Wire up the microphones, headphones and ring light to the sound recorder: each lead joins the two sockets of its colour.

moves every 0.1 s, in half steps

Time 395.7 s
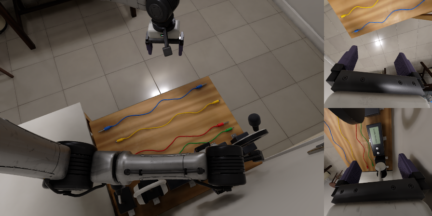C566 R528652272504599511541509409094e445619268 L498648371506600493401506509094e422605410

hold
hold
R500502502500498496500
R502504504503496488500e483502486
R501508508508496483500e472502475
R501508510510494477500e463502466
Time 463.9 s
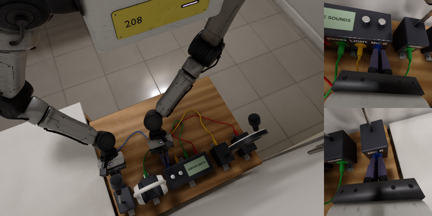C566 R454717266530556422407500464005e387632317 L499717286527556422406500467005e535647371

R513494471 L514494469
R507496484 L508496482
R502498495 L503498493
R499500502 L500500500
R498502505 L499502506
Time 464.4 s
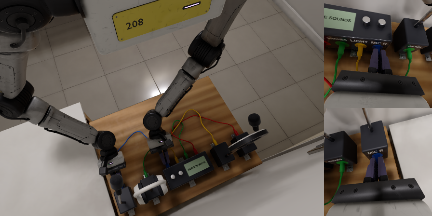C566 R454717266531553421407500464005e387632318 L499717286528553420406500467005e534646372

R497502507
hold
L498502505
hold
R497502507502500501513 L498502505500502500514
hold
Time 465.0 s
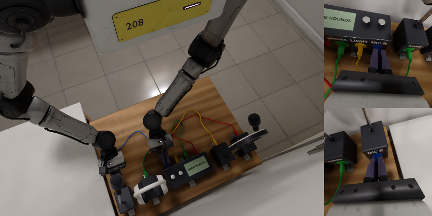C566 R454717266531552420407500464005e387632319 L499717287528552420406500467005e534646372

L498502505502500501500
hold
L498500505
hold
hold
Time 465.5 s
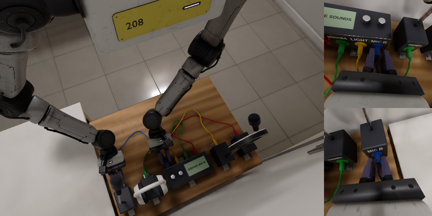C566 R454717267531553421407500464018e387632319 L499717287528553420406500467019e534646372

R498494504 L498496504
R496488509 L498490510
R495482517502500501503e482488501 L500480520502498501500
R498476525504500502507 L504474530504496502506
R504470537 L516472542504494502500e522498549
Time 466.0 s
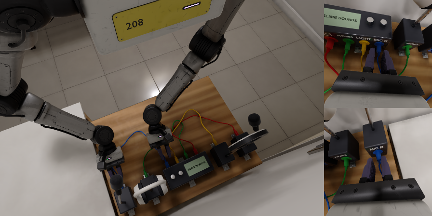C566 R453713270530554422407500464018e383630320 L499713291529554421406500466019e535646378

R509470545504502502514 L529472554504492502513e533496558
R516472553504502502500 L548472565504492502500
R523476556504500502508 L558476571504494502514
R527478558504500502500 L564478574504494502500
R527478558505502502508 L563478576504492502508e555478570
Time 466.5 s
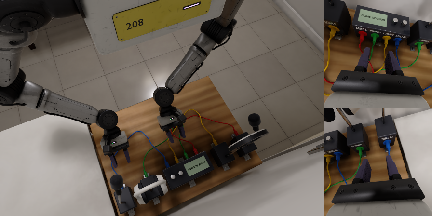C566 R458706285529558423406500465045e381628327 L513706310533558426409499459045e546644396

R524478559506502501500 L564478574504492502500e556474566
R525478557504500500506 L562480573504492502506e553470563
R523482552504500502500 L556482566504492502500e548470556
R518484543 L548484556504494502500
R515488531502500501500 L536488538
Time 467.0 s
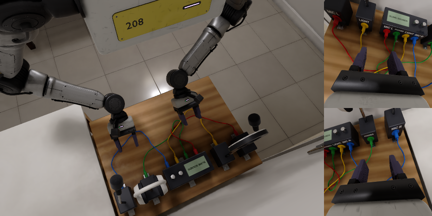C566 R463701298527561425406500466054e382628335 L526701325536561429411499454054e559636411

R509492519502500501500 L524492526503498499500
R505496509 L510496513
R501498503500500500503 L503498503500498500503
L500500500
hold
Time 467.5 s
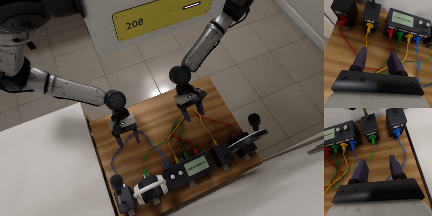C566 R464700300527561426406500466054e383628336 L529700329537562430412500453054e562634414

hold
R500500500500500500503
hold
hold
hold
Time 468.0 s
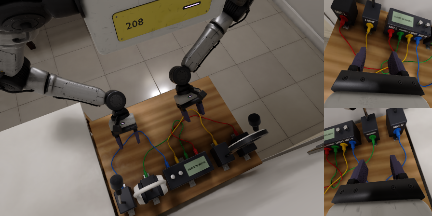C566 R464700300527561426406500466057e383628336 L529700329537562430412500453057e562634414

hold
hold
hold
hold
hold
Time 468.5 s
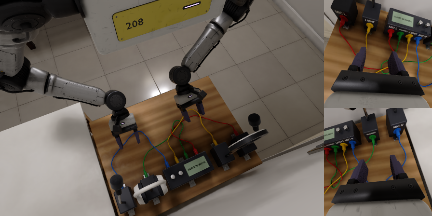C566 R464700300527561426406500466057e383628336 L529700329537562430412500453057e562634414

done
